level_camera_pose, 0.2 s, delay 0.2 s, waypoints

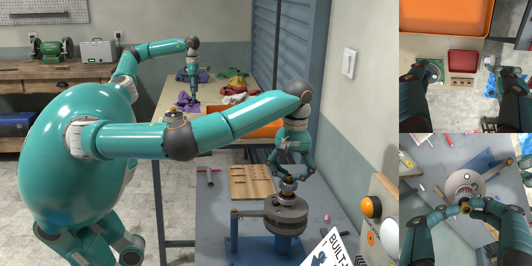R 225 477 820, -2 100 1, -86 -2 50, 13, tips 0 -17 129, 12 13 131, -12 14 131. L -38 473 1639, 1 100 0, 1 0 -100, 126, tips 0 75 145, 12 -74 147, -12 -74 147. Base. Camera 726, -1 38 92, 100 2 0
R556619455498600501414498550013t500500500i500500500m500500500 L491618660501600500501500400126t500500500i500500500m500500500 B500500500

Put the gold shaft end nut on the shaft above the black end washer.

R556621455500600501413499549000t500502499i500498499m500499499 L491618660500600500501500400126
